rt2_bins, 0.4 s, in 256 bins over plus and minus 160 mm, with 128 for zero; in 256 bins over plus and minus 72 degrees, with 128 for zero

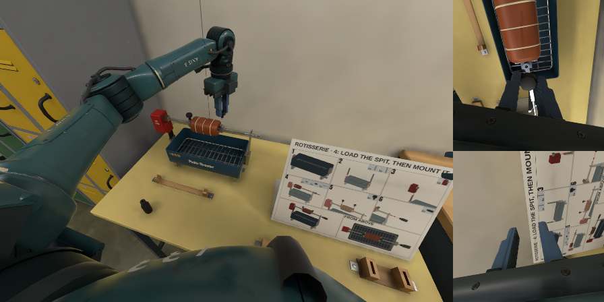R 429 -320 361, 75 14 -65, -63 -13 -76, 30. L 594 200 291, 0 0 -100, 93 -37 0, 23. Base. Head 18 44. Camera 107 25 593, 68 22 -69, 31 -95 0

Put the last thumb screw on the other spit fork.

0 128 128 128 128 128 128 186 128 128 128 128 128 206 255 128 128 128 128 128
